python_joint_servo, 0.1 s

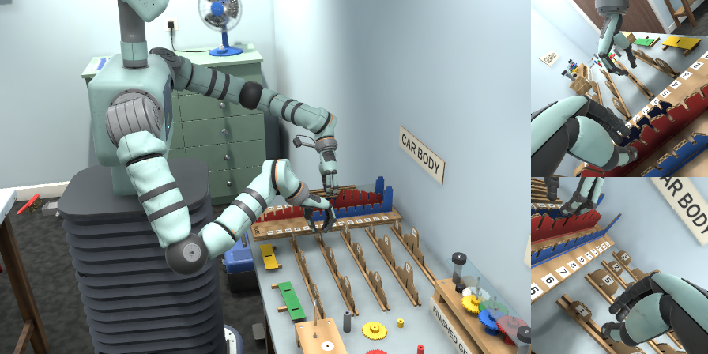R joints 18 31 -23 118 42 -95 62, 460 -194 52, 6 0 -100, 100 8 6, 12, tips 13 27 105, 18 52 105, 4 52 105. L joints 65 28 -62 72 108 -60 -23, 516 -20 67, -2 -8 -100, -14 99 -8, 15, tips 13 -26 105, 18 -53 106, 3 -53 105. Torso joints 285. Base. Camera 265 -1310 751, 5 90 -43, 100 -8 -5
right.servo_j([0.306, 0.541, -0.400, 2.063, 0.735, -1.662, 1.091])
right.gripper.move(0.012)
right.move_thumb(0.013, 0.027, 0.105)
right.move_index(0.018, 0.052, 0.105)
right.move_middle(0.004, 0.052, 0.105)
left.servo_j([1.131, 0.495, -1.088, 1.259, 1.886, -1.041, -0.398])
left.gripper.move(0.015)
left.move_thumb(0.013, -0.026, 0.105)
left.move_index(0.018, -0.053, 0.106)
left.move_middle(0.003, -0.053, 0.105)
torso.move(0.285)
base.move(0.000, 0.000, 0.000)

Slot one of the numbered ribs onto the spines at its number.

right.servo_j([0.339, 0.480, -0.449, 2.001, 0.685, -1.660, 1.108])
right.move_middle(0.004, 0.053, 0.105)
left.servo_j([1.108, 0.667, -1.118, 1.508, 1.773, -0.988, -0.165])
left.gripper.move(0.030)
left.move_thumb(0.012, -0.018, 0.105)
left.move_index(0.018, -0.060, 0.106)
left.move_middle(0.004, -0.061, 0.105)
